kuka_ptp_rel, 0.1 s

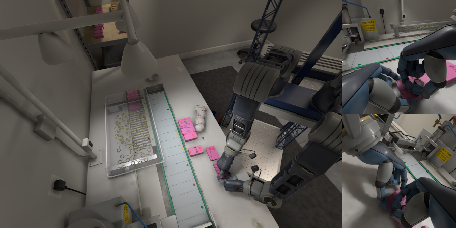R joints 14 66 7 127 2 -52 14, 628 -161 17, 9 23 -97, 92 -40 -1, 0, tips 14 33 89, 16 43 92, 6 38 52, -8 37 46. L joints -16 80 -2 84 -84 -54 79, 647 -160 11, -50 -50 -71, -71 71 0, 30, tips 14 -10 105, 13 -66 105, 5 -38 53, -8 -36 47. Torso joints 623. Camera 966 -239 839, -51 -33 -79, -49 87 -5

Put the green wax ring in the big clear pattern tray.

R: PTP_REL {A1 0.02, A2 -0.44, A3 0.02, A4 0.29, A5 0.03, A6 0.15, A7 0.01}
L: GRIP(14.4)
